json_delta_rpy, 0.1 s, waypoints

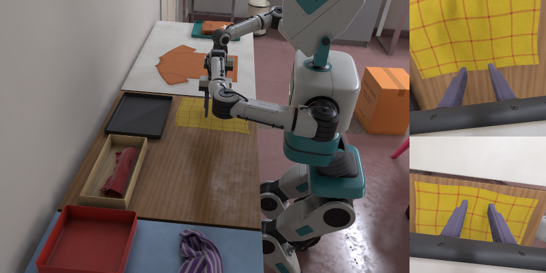R 453 -288 65, 0 1 -100, -100 -8 0, 43. L 434 -85 65, 0 -1 -100, -100 -9 0, 46. Base. Camera 247 1343 964, 12 -81 -58, -98 -19 5

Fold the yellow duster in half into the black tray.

{"right": {"position": {"x": -1.0, "y": -1.7, "z": -38.2}, "rotation": {"roll": 0.3, "pitch": -0.1, "yaw": 0.3}}, "left": {"position": {"x": 0.0, "y": -1.5, "z": -38.2}}, "base": {"forward": 0.2, "left": 0.0, "turn_left": 0.0}}
